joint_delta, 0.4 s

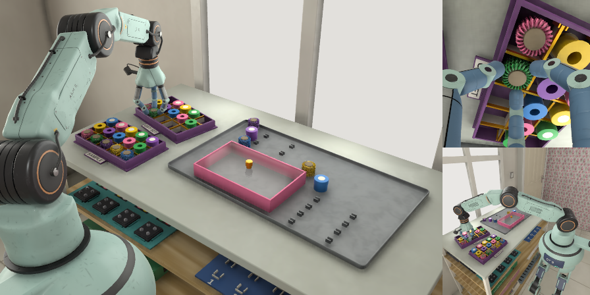R joints 62 58 51 8 67 45, 302 -598 44, 0 0 -100, -33 -94 0, 33, tips 0 -24 147, 22 13 147, -22 13 146. Torso joints 266. Base. Camera -785 312 737, 56 -64 -52, -76 -65 -2

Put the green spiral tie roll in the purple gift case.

R500500500500500500510t500495500i505502500m496502500 B500500500
